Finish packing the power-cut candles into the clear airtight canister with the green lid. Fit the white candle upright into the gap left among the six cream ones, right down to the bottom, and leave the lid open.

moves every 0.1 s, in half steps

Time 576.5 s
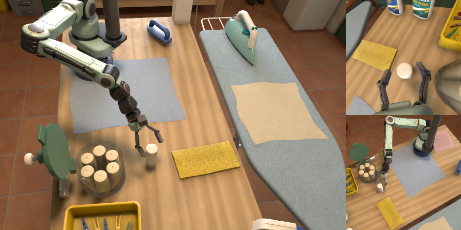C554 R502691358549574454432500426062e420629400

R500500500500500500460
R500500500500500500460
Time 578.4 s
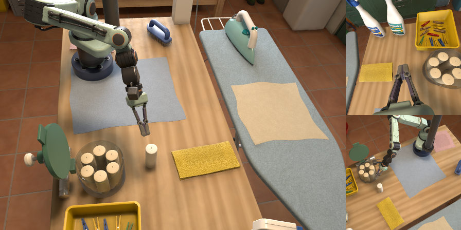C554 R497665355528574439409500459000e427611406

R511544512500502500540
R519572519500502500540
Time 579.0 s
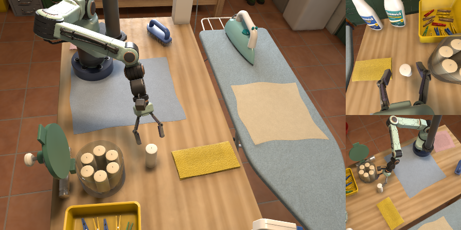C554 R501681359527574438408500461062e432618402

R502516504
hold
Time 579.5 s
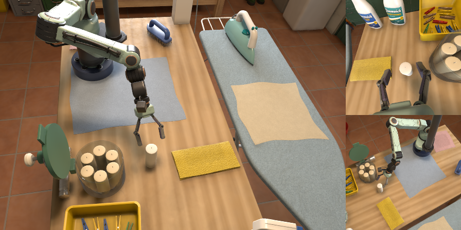C554 R501683360526574438408500461062e433619401

R505524489
R506534487
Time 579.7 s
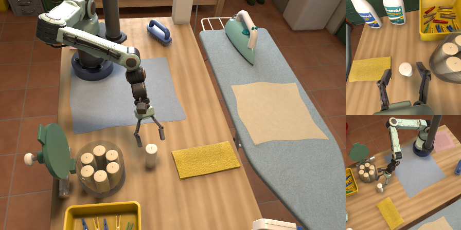C554 R502685359526574438408500461062e433621401

R505534489
R502530494e504526491
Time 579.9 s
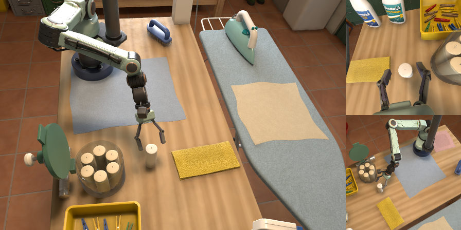C554 R502688358526574438408500461062e434623400

R501524498
R501516498
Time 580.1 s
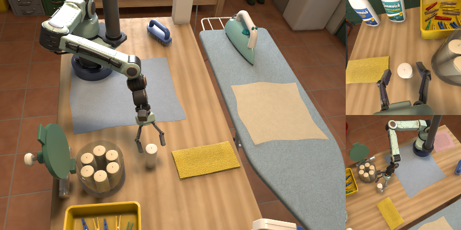C554 R502690358526574438408500461062e434625399

hold
hold
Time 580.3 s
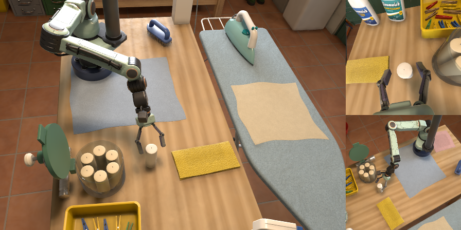C554 R502692358526574438408500461062e434626399

hold
R500500500502500501460
R500500500502500501460
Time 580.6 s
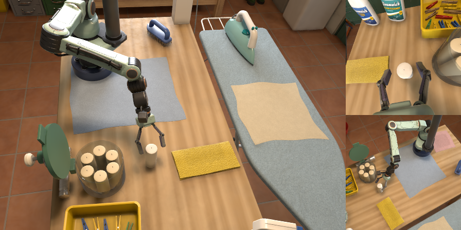C554 R502692357526574438408500461062e434626399

R500500500500500500460
R500500500500500500460
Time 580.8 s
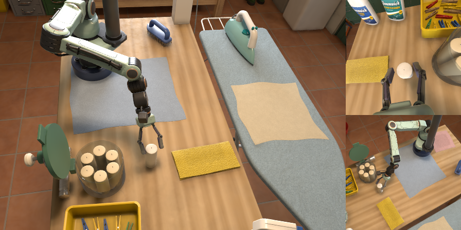C554 R502692357526574439408500461039e434626399

R499500502500500500460
hold
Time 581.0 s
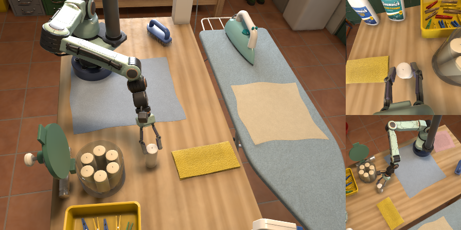C554 R502692358526574438408500461037e434626399

R500498500
R500476500500504500500
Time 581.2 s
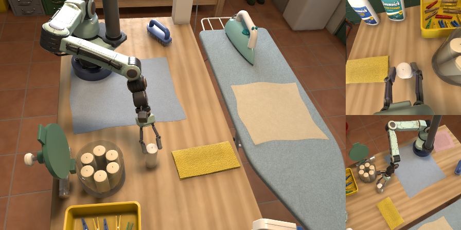C554 R502692358526574439408500461037e434626399

R498450499500506500500
R495416497500512500500
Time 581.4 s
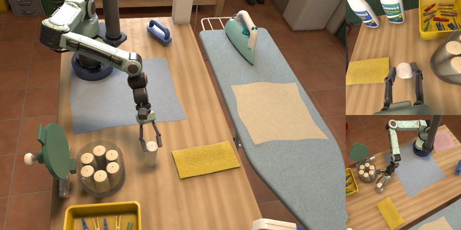C554 R502687358525574438407500463037e434623400

R491394496500514500500
R479380491500518500500e496434528
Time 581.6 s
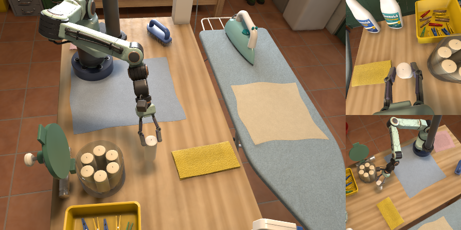C554 R501677357522574437405500467037e435618402

R464380486500518500500
R443400478500518500500
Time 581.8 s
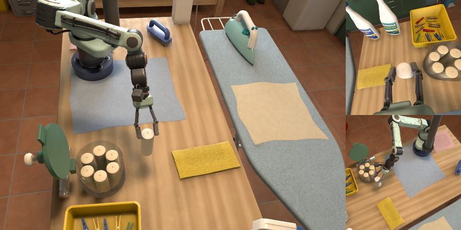C554 R499668356519575436404500472037e434612405

R429424473500516500500
R432456473500514500500
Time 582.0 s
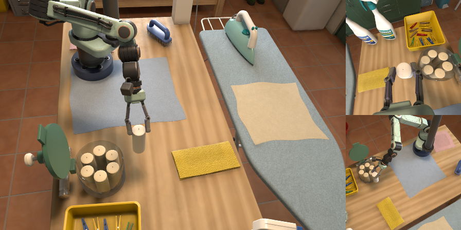C554 R491660353515575435403500478037e430608407

R446478480500510500500
R470494488
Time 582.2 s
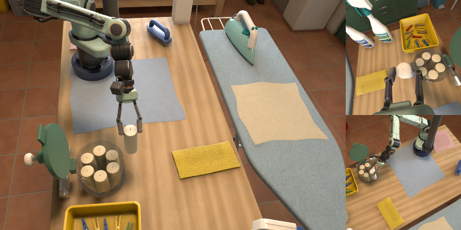C554 R486658351513575435402500481037e427606409

hold
hold
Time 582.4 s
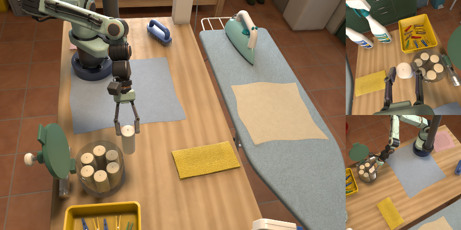C554 R486658351513575435402500481037e426606409

hold
R479500491
R454500482
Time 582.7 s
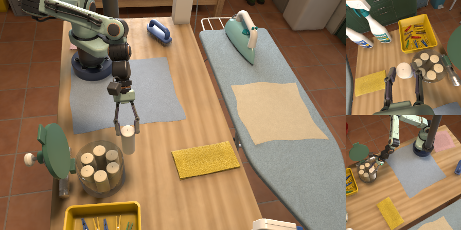C554 R485658351513575435402500481037e425606409

R426500471e437508509
R410500466
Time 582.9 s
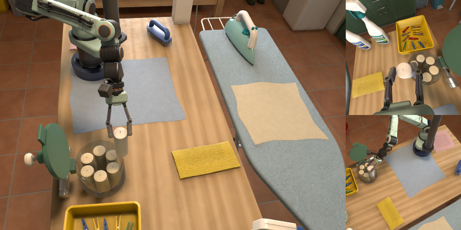C554 R481658349513575435402500481037e420606410

R411506464499500497500
R426512471
